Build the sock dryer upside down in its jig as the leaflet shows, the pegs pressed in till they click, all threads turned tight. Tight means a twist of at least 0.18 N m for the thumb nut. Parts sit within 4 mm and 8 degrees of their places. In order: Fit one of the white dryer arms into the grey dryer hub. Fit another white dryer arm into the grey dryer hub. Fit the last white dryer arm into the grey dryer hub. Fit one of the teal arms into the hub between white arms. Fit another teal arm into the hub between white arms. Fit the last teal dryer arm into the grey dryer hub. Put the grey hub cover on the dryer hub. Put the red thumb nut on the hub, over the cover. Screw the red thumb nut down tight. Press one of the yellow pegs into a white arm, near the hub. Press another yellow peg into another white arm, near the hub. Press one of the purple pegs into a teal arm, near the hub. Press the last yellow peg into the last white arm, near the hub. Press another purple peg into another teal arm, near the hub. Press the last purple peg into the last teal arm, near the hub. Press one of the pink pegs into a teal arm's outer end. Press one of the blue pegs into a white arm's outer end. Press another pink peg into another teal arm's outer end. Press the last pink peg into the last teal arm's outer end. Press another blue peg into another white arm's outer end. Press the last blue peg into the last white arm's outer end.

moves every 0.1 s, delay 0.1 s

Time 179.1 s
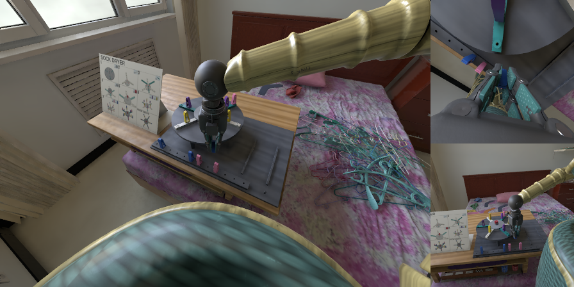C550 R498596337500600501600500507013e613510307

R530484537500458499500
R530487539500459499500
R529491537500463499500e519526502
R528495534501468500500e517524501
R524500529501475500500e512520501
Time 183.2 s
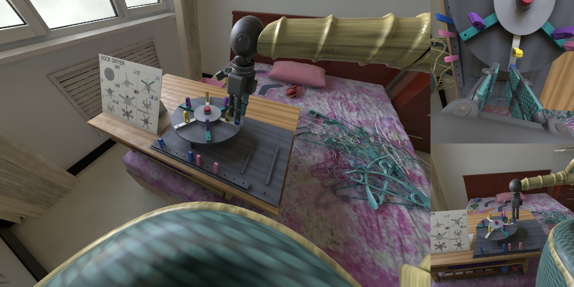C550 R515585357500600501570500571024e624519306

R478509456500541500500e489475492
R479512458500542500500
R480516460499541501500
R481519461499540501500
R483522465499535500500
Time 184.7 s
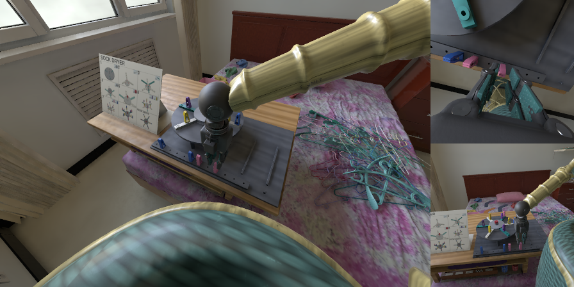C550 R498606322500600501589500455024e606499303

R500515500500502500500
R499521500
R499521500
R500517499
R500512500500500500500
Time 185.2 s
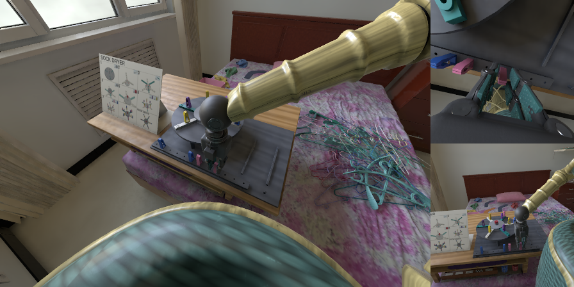C550 R498616322500600501589500454024e603501307

R500507500
hold
hold
R500499500500500500476
hold
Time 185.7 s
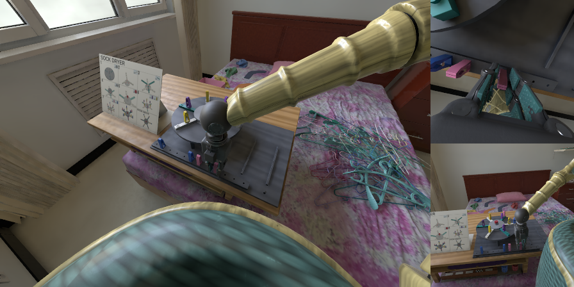C550 R498617322500600500589500454024e602502308

hold
hold
hold
hold
R499491500
R499481500500498500500
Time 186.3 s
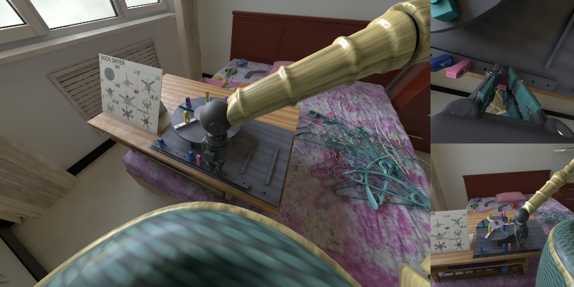C550 R497616322500600500589500454013e602502307

R498470504500493500500
R497461511500486500500
R493458521500480500500e508504498
R489459530500477500500e503509506
R487467536500478500500
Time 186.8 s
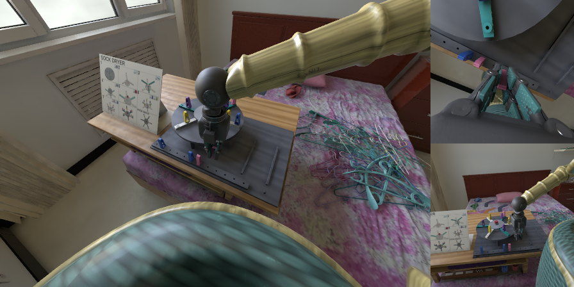C550 R495596330500600501598500480013e606502305

R487477537500480500500
R489489533500484499500
R490499527500489500500
R493506516501493500500
R498508507501496500500
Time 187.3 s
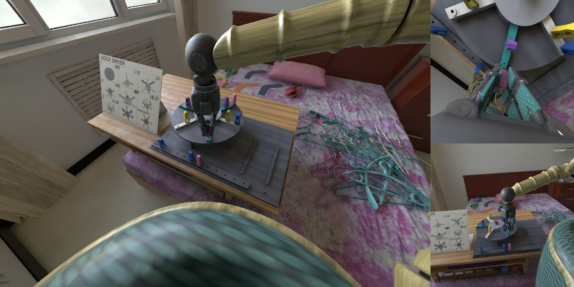C550 R489590345500600500600500506013e602506311

R499505501
hold
hold
R500500500
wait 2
R501502504
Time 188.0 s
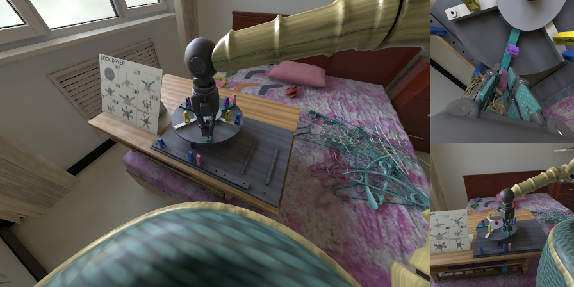C550 R489592346500600500600500508013e602508312

R502504507500499500500
R502505506
R501505503
R500504501
R499504500
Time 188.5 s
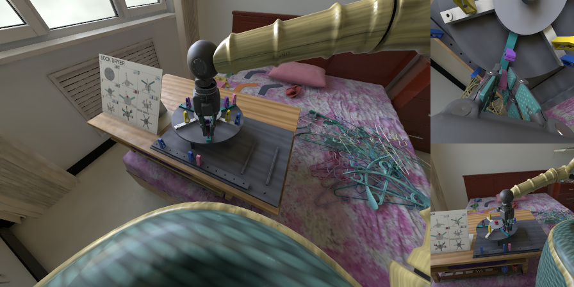C550 R490594348500600500600500509013e602510314

R500505500
R500506500
R500508500
R500509500
R500510500
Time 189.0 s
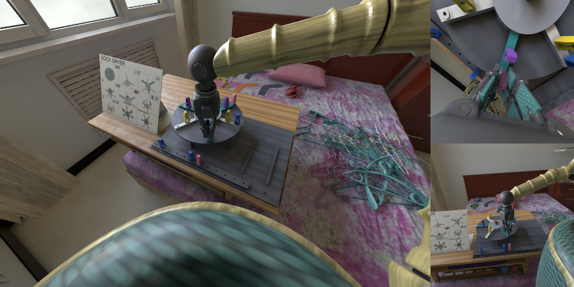C550 R490596348500600500600500509013e601510314

R500510500
hold
hold
R498504500500503500500
R497500500500505500500
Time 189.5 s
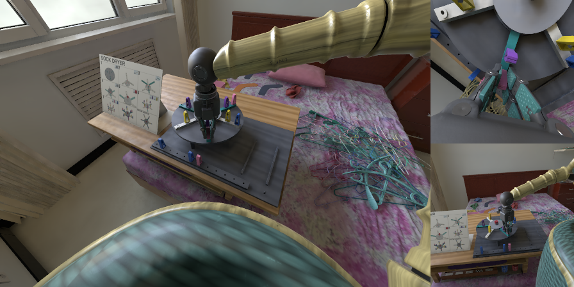C550 R490597348500600500600500508013e601511315

R495500500500504500500
R495499500
hold
hold
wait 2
R499500500500500500511
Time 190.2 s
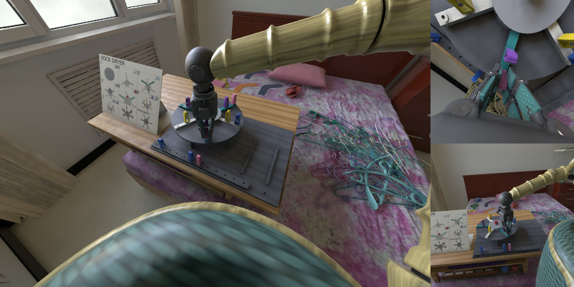C550 R488597348500600500600500504013e599509314

hold
hold
hold
R500498500
R500489500e503500498
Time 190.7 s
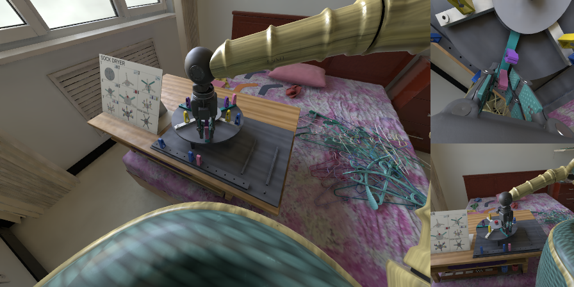C550 R488597348500600500600500504024e599509315

R500479500
R500470500
R499467498500502500500
R496476491500505500500
R493489483500509500497
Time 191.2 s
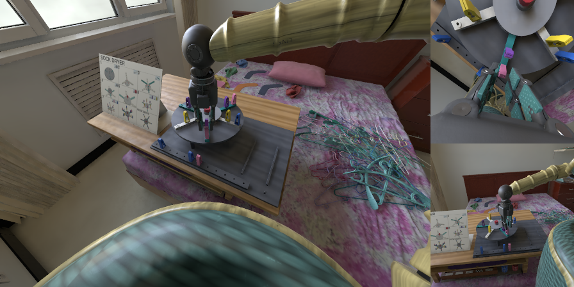C550 R488583347500600501600500501024e600503310

R489507475500514500500
R487522469500519500500
R488533471500520500500
R491536478500520500500
R494534486499516501500e487500506
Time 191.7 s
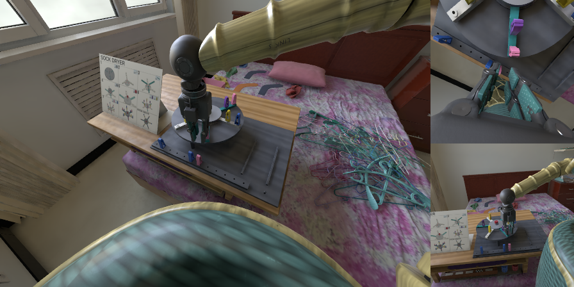C550 R482593334500600501596500471021e592496308

R497529491499512501500e491504507
R499520496500507500500e494504506
R500512498500504500500e496502503
R500506500
hold
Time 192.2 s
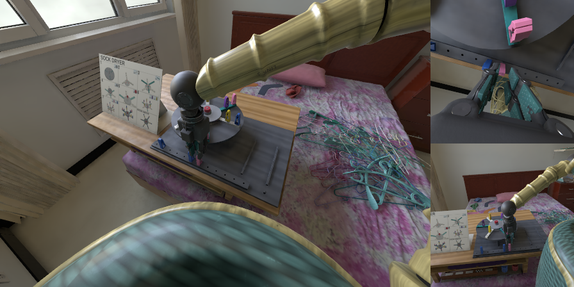C550 R481605330500600500589500455021e589498311

hold
hold
R499507499
R498515499
R499520500500501500500
